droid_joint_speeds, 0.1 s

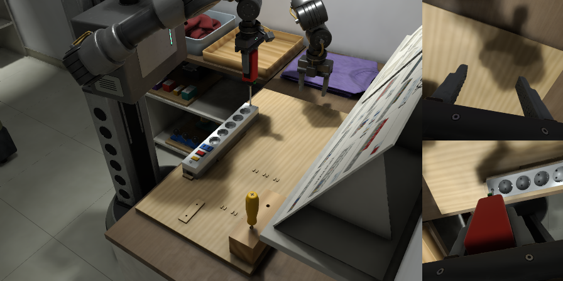R joints 123 -18 -101 86 -70 32 24, 411 125 993, 0 0 -100, -13 -99 0, 42. L joints 110 21 -126 83 -64 22 57, 603 243 875, 1 0 -100, 100 -5 1, 72. Torso joints 647. Base. Camera 892 -964 1659, -40 66 -64, 88 47 -7

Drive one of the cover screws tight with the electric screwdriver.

[0.00, 0.00, 0.00, 0.00, 0.00, 0.00, 0.00, 0.71, 0.00, 0.00, 0.00, 0.00, 0.00, 0.00, 0.00, 0.34, 0.000, 0.000, 0.000, 0.00]
